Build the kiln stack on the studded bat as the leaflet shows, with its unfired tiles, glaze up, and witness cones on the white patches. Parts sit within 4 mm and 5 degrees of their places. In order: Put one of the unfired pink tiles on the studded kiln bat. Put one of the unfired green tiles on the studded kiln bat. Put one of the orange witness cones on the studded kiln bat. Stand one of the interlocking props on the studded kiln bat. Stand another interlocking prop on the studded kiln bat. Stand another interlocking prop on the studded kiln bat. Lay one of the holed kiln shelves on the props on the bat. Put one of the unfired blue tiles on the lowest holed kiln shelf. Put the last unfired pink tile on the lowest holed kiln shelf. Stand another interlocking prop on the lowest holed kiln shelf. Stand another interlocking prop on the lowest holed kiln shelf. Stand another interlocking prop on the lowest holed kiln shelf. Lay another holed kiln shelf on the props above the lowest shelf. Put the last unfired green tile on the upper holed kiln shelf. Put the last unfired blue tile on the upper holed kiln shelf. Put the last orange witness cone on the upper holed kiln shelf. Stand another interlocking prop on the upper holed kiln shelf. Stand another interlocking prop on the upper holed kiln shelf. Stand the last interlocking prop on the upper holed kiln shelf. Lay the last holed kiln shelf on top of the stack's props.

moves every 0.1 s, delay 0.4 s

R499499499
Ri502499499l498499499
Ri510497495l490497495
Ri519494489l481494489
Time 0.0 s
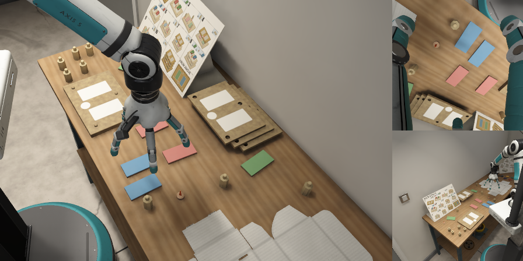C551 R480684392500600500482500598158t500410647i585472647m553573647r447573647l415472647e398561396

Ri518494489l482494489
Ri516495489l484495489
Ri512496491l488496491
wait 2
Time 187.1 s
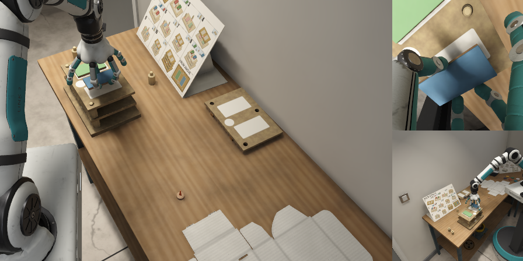C551 R435705468500600500553500415051t500466646i590471645m519527646r481527646l411471645e430583384

R500508500i499500500m499492498r501492498
R501516500
R501519500500499500500
R501518500t500508497m499494498r501494498
R500513499t500503499m500498499r500498499
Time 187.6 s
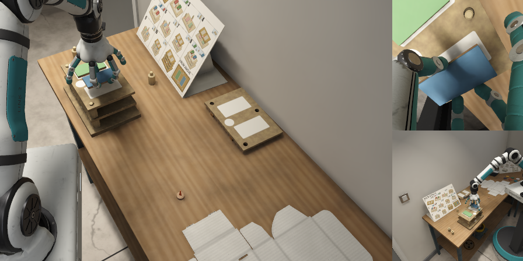C551 R435705468500600500553500415051t500466646i590471645m519527646r481527646l411471645e430584385

R500508498t500499500m500501500r500501500
hold
R500500499t500499500m501501500r499501500
hold
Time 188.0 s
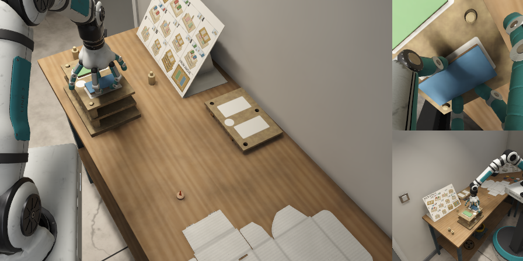C551 R435713469500600500554500416052t500466646i589471645m519527646r480527646l411471645e431588388

Rt500497500i502499499m503503500r497502500l498500499
Rt500494500i509497496m505505500r496504500l491497495
Rt500493500i512496493m506506500r496505500l484495491
Rt500494500i516495490m505505501r496505501l484495490
Rt500495500i513496491m504504501r497504501l488496492
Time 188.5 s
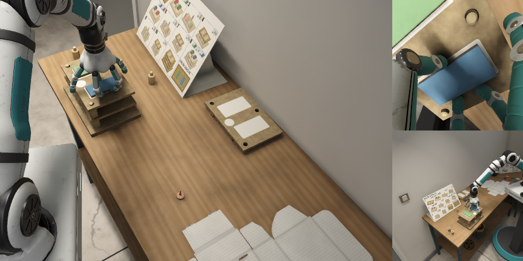C551 R435715469500600500554500416056t500464646i589471645m520529646r479529646l411471645e431588388

Rt500498500i513496490m502503501r498502501l490497492
R500499499t500505499i506498495m498498499r502497499l495499496
R500495499t500511498i498501502m495494499r505493499l501500501
R500489498t500513497i494502505m494492498r506492498l506502505
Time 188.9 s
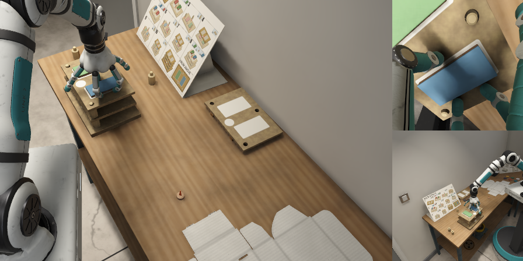C551 R435715469500600500554500416069t500456646i605466636m525534646r476533646l394465635e431588388

R500480498t500498501i503499498m501501501r499502501l498499498
R500476499
R500483499
R500493499
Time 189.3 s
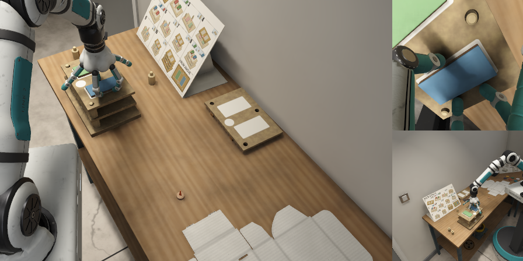C551 R435713469500600500554500416055t500465644i608465634m522530645r479529645l391465633e431587388

hold
Rr499501500
R500499499
Rt500494502i498501502m503505502r496505502l503501502
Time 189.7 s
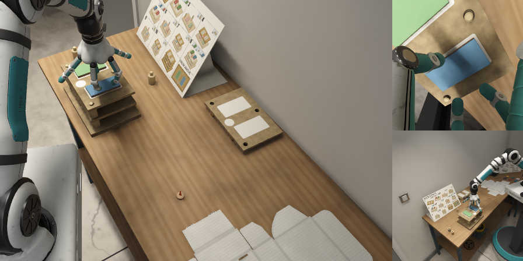C551 R435706468500600500554500416066t500459646i612464630m524533647r476533647l387463629e430584385

Rt500479505i490503508m512517504r488517504l511504509
Rt500463503i482506513m519526503r480528503l520506514
Rt500460498i478507513m524533498r479529499l522507513
Rt500474496i485505507r482524495l518506509
Rt500487497i492503503m511515496r489514496
Rt500495499i497501501l504501502
